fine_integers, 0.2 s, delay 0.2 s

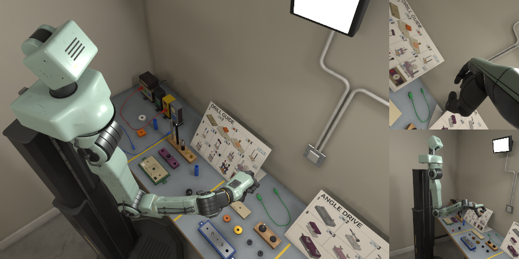R 534 235 298, 46 32 -82, 18 88 44, 14, tips 23 33 129, 23 79 130, 8 52 89, -13 48 80. Base. Camera 552 -378 1379, -25 59 -77, 92 39 0
53434,23498,29812,3884,26186,5620,1376,2256,3278,12853,2318,7935,13023,837,5191,8895,-1345,4805,7963,0,0,0

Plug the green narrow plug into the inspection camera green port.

53360,23509,29845,3880,26174,5629,1379,2256,3235,12853,2354,7968,13037,838,5193,8906,-1347,4864,7914,7374,436,1218
